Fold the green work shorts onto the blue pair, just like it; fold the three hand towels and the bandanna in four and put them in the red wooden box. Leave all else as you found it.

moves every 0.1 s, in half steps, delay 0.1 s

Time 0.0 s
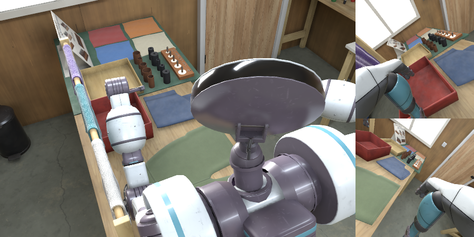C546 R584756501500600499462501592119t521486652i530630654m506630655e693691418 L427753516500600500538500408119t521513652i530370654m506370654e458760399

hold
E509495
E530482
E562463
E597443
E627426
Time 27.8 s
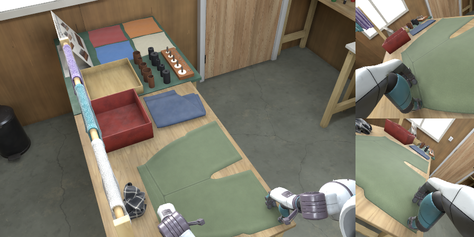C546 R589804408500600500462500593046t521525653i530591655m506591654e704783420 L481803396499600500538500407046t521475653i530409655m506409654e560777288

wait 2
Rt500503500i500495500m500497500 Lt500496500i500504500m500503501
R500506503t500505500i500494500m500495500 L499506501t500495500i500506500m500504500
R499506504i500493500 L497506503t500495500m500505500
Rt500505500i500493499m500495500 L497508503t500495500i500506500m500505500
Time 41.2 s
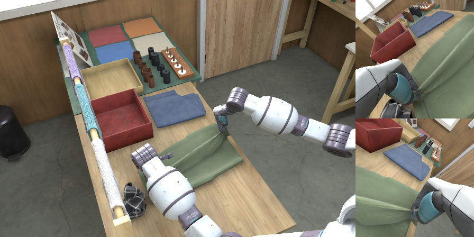C546 R544795518509597479463522590000t520547653i526563655m506561655e653750458 L458797451509597479537477410000t524456654i526435655m507441653e529756351

R484528545484500494500 L489516528486500495500
R485524541486502495500 L489512525487500496500
R489518533490500496500 L491510519489500498500
R493512526494500497500 L494506513491500498500
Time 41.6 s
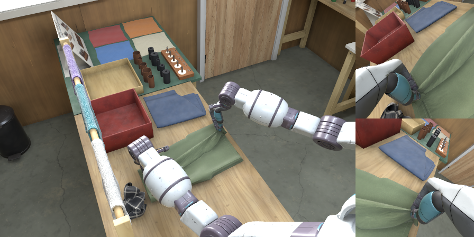C546 R541800526512594469464534587000t520547653i526563655m506561655e643741460 L456800456513595470536468413000t524456654i526435655m507441653e526748361

R498506514
hold
hold
L499498499
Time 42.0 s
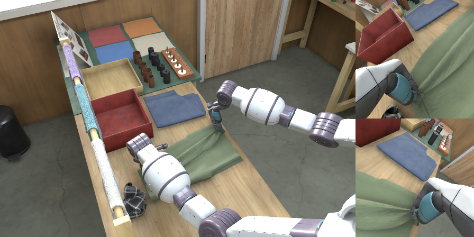C546 R540800527513594468464535587000t520547653i526563655m506561655e641739460 L456801457513594468536466413000t524456654i526435655m507441653e526747363

hold
hold
R502500504507500501500t504522492i503485494m501494496 L499500501506502503500t500475490i502519492m500503497
R503498505513500504500t503509496i503499498m500505498 L499498501512502505500t499488495i503506497m499493500
R503498505520500507500t501493500i502506499m500515500 L497498500519500509500t498504499i504490500m499488500
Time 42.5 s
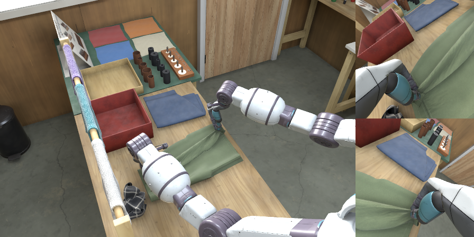C546 R540801528512595470464532588000t521547653i528563655m506561655e642741460 L456801457512595470536468412000t523455654i525434655m507440653e526748362

R502496507526500510500t500487501i501516501m500519501e545532497 L497498500525500509500t498510500i503486500m500483501
R500496506529500510500t500486502i501517501m500515501 L497498503528500511500t497512501i502483500m500483501
R499496504528500511500t500493501m500507500 L498496506528500511500t498509500i501491499m500489501
R499500504528500511500i500504500 L500500506528500511500t499503500i501498499m500496501
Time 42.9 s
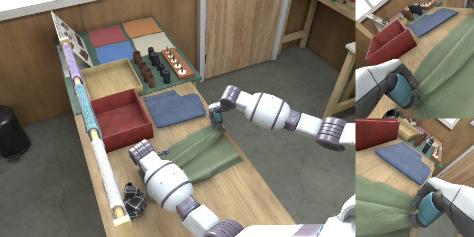C546 R540800529507599485463516591022t522537653i530577655m506580655e649745460 L455800458506598484537483409022t522463653i529420655m506422654e529754355

R498500506528500511500 L499500504529500510500
R496498507526500510500 L498500506528500511500t500499500i500502500m500501500
R495498509523500510500 L496498510526500510500i500501500e527530479
R492500515516500506500 L495500517516500506500
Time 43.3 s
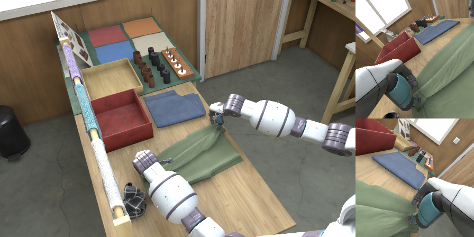C546 R539799532498600506462494592027t522535654i530581655m506582654e657752457 L454800460497600505538505408027t521466653i530419654m506418654e535762347

R491504522509500502500 L493502523509500502500
R490500529504500501500 L487500526
R489502528 L487502526503500503500t501499500
R490502526501500501500 L489502528
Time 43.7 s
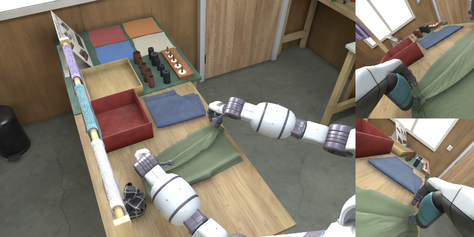C546 R537800536496599512462488592027t522535654i530581655m506582654e655751458 L452800465496599511538512408027t521466653i530419654m506418654e535761350

R489498525503500503500 L490500526
R490498526 L489498528503500500500
R490500526 L490500526
R490498526 L489498528
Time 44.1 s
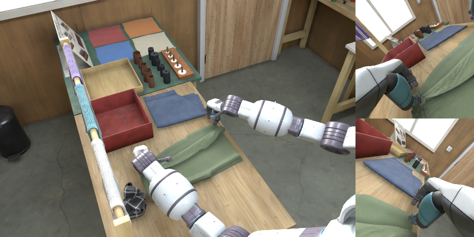C546 R535799542495599513462486592027t522535654i530581655m506582654e651748459 L450800470495599512538513408026t522465653i530419654m506418654e534758355

R490494523 L487496526
R491492522 L489496525
R493494517 L491494522
R494494513 L494496516
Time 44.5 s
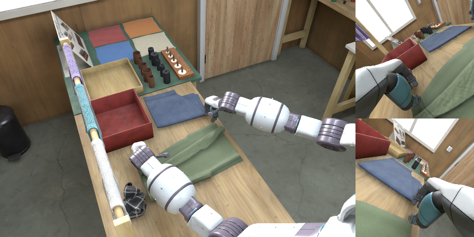C546 R533799546495599513462486592027t522535654i530581655m506582654e647744460 L447799476495599512538513408026t522465653i530419654m506418654e532754361

R496496510 L495496512
L497500506
R500498503
hold
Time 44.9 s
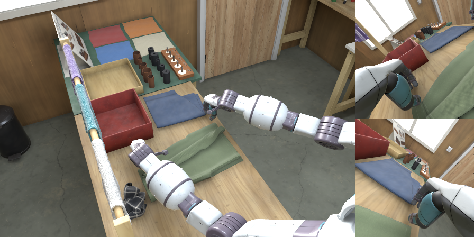C546 R532798548495599513462486592027t522535654i530581655m506582654e646743460 L446799478495599512538513408026t522465653i530419654m506418654e532753362

hold
hold
R500502500
R500494494t500505500i500495500m500496500 L503492500500498500500t500497500i500503500m500503500
R502480483497496497500t500507500i500493500m500495500e515502508 L507478498497496500500t500496500i500504500m500505500
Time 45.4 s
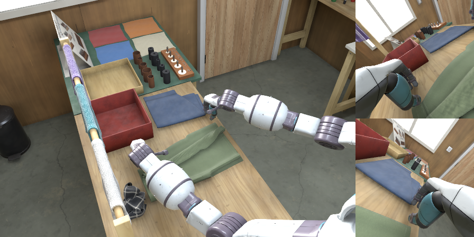C546 R532798548495599513462486592025t522536654i530580655m506581655e646743460 L446798478495599512538514408025t522464653i530419654m506419654e532753362

R504470466494492498500i500493500m500495500e525506509 L518468492494492498500t500496500i500504500m500505500
R505468446491488498500t500506500i500493500m500495500e530512505 L529468486491490498500t500496500i500504500m500505500
R504478429490486496500t500505500i500493500m500495500 L539476481491488495500t499496500i500504500m500505500
R507488423493488496500t499505500i500492499m500495500 L543488476493488496500t499496500i500504500m500505500
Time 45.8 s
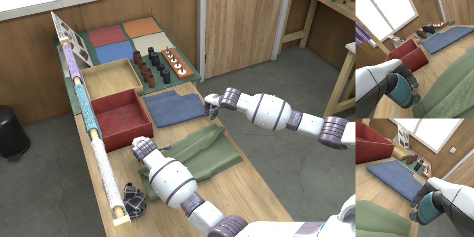C546 R533792538496600508456491589008t522544654i530571655m506574655e652746461 L452792475496600508544509411013t522459653i530425654m506426654e534756360

R507498417493488496500t499506500i500493499m500495500 L545494473493488496500t500496500i500505500m500505500
R505502416493488496500t500506500m500495500 L551500470494488498500t500496500i500505500m500505500
R508500419493488496500m500494500 L551496470496488496500t500496500i500505500m500505500
R510500420494488497500t500504498i500498499m500498499 L552500469496488496500t500496500i500505500m500505500
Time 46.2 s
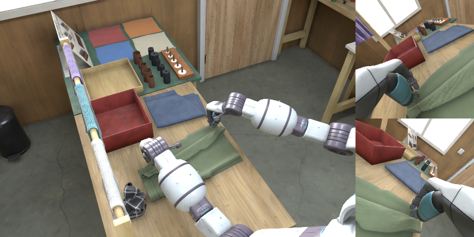C546 R535792523498600504449495586000t521549654i530565655m506568655e657751459 L460792470497600504551505414004t521455653i530430655m506432655e538761356

R511504419496488496500t501510497i500494498m500497499e529524488 L551502467494488497500t500496500i500505500
R510506420496488496500t501506498i500497499m500500499 L552508469494488498500t500496500
R510520431496490496500t501504499 L547518472494490498500t500498499i500502499m500501499
R508538446496492499500 L537532477497494497500t501490496i499507497m500503498
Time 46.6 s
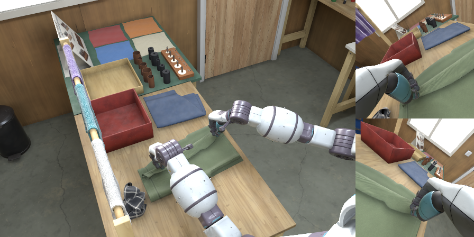C546 R537793507499600502442498582000t521551653i530565655m506565654e663756456 L471792464499600501558502419000t521451653i530435655m506436655e544768350

R508546461 L526540483499496499500t502482493i499513495m500506497
R504540474499496499500 L518536489t501488496i500509497m500503499
R502524486 L511522494500498500500t501497500i500504499m500500501
Rt500503499 Lt501500500i500501499m500498501
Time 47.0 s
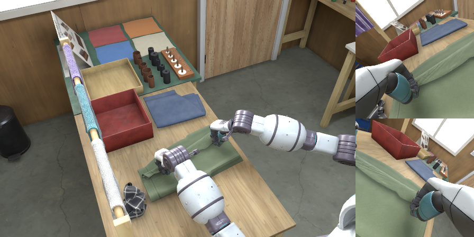C546 R539801499500600501439500579000t521551653i530565655m506566653e666761451 L476800460499600500560501420000t521449652i530436655m506438653e550773345

R501504499
Lt500499499
Li500502500
hold
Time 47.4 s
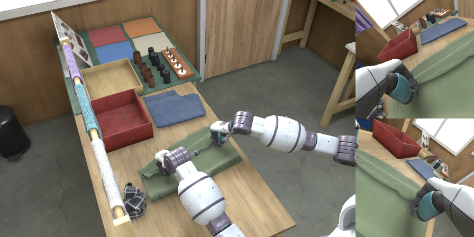C546 R539801499500600500439500579000t521551653i530565655m506566653e666761451 L477800460499600500561501421000t521450652i530435654m506437654e550773345

hold
R500502500 L500502500i500502499
Ri500498499
R500504500 L500504500
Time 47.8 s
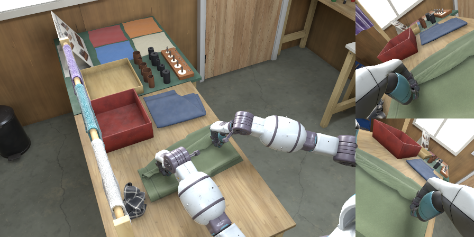C546 R539802499500600500439500579000t521551653i530565655m506566653e666762451 L477800460500600500561500421000t521450652i530435654m506437654e550773345

hold
R500504500 Lt501498500
L500502500t501497500i499503499
hold
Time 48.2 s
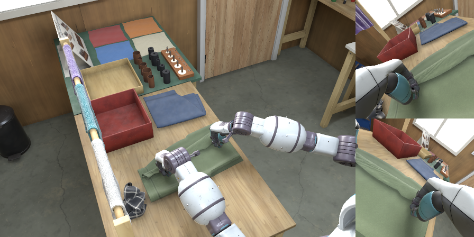C546 R539802499500600500439500579000t521551653i530566655m506566653e666762451 L477801460500600500561500421000t521450653i530435654m506437654e550773345

R500502500
hold
Li500503499
hold
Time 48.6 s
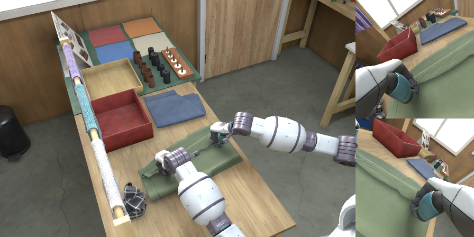C546 R539802499500600500439500579000t521551653i530566655m506566653e666762451 L477801460500600500561500421000t521450653i530435655m506437654e550773345

Lt501498499i500502499
Rt500497500i500503501m500505502 L499502501t500504501i500496501m500494502
R497504503501500501500t499472504i501524505m500523505 L497506503t500528504i501472505m499474505
R496506504t499454503i500550503m500548504 L496506504501500501500t499544503i501452503m500449503
R496508504501500501500t501448498i499555496m500549500 L496506504t501551498i500449498m500450499
R496506504503500503500t502457493i498542492m501537497 L496504504501500501500t502541495i499463494m501462496
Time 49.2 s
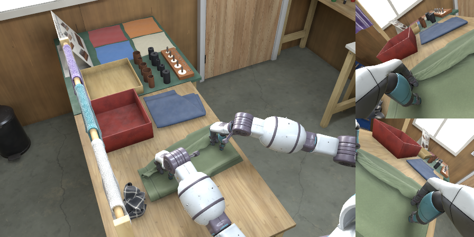C546 R538803500500600501439499579065t520517657i531603659m506600659e666762451 L476802461499600501561501421064t520483657i531397659m505399659e550773345

R496506507t502468492i499523493m501528494 L496504507501500501500t502532492i499478494m501471493
R496502507t501479493i500509497m500520494 L496500507t501521493i500492498m501481495
R496498507t501488495i500503499m500515495 L495500506501500501500i500498499m500490497
R496500504t500504501m500506498 L496502504t499497501m500504501
